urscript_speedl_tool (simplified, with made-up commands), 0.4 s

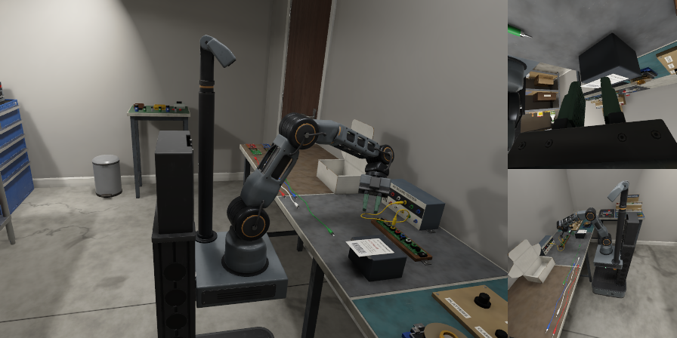R 414 468 957, -22 79 -57, 93 -1 -37, 24. Base. Camera 598, 2 35 94, 100 -6 0

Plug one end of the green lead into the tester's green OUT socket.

speedl(in_tool([-0.026, -0.069, 0.023, 0.75, 0.48, 1.19]), a=5)
rq_move(189)
set_base([0.000, 0.000, 0.000])
